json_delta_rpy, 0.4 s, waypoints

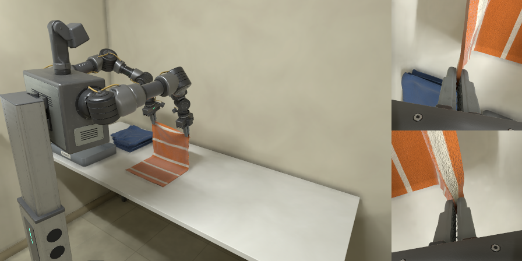R 682 -93 232, 26 3 -97, 96 14 26, 4. L 646 161 250, 25 4 -97, -96 -14 -26, 4. Base. Camera -431 -1150 850, 70 62 -36, 67 -74 4

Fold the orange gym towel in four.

{"right": {"position": {"x": -5.7, "y": -1.0, "z": -34.5}, "rotation": {"roll": 0.5, "pitch": -3.6, "yaw": 0.1}, "grip": 0.00}, "left": {"position": {"x": -7.0, "y": -1.1, "z": -35.7}, "rotation": {"roll": 0.6, "pitch": -3.6, "yaw": 0.0}, "grip": 0.06}, "base": {"forward": -0.2, "left": 0.0, "turn_left": 0.0}}
